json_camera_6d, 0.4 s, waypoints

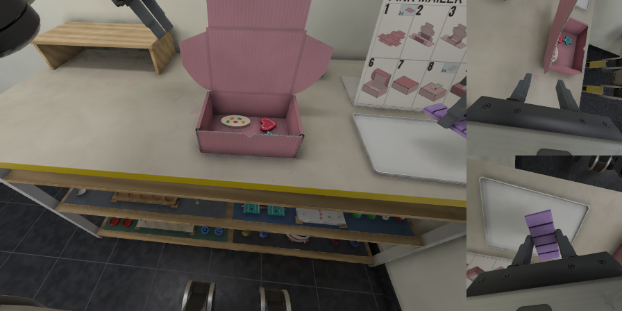R 453 -75 384, 0 64 77, -95 24 -20, 44. L -159 -288 430, 57 60 56, -6 71 -70, 50. Base. Head 5 50. Camera 367, 0 -64 -77
{"right": {"position": [0.453, -0.075, 0.384], "rotation": [0.308, 0.729, -0.612, -0.951, 0.238, -0.196], "gripper": 0.044}, "left": {"position": [-0.159, -0.288, 0.430], "rotation": [0.820, -0.368, -0.438, -0.057, 0.709, -0.703], "gripper": 0.050}, "base": [0.000, 0.000, 0.000], "head": [0.088, 0.872]}

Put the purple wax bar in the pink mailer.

{"right": {"position": [0.298, -0.106, 0.383], "rotation": [0.657, 0.574, -0.489, -0.754, 0.503, -0.422], "gripper": 0.042}, "left": {"position": [-0.159, -0.289, 0.430], "rotation": [0.821, -0.367, -0.438, -0.057, 0.709, -0.702], "gripper": 0.050}, "base": [0.000, 0.000, 0.000], "head": [0.090, 0.870]}
